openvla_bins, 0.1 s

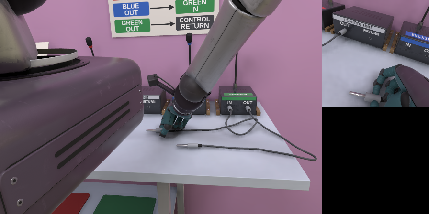R 4 84 793, -39 85 35, 15 -32 94, 1, tips 18 34 106, 23 57 107, 7 44 71, -10 40 63, -21 40 57. Base. Camera 328, -5 -95 -32

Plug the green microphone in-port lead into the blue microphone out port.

128 128 128 128 128 128 1 128 128 128 128 128 128 128 128 128 128 128 128 128 128 127 128 128 128
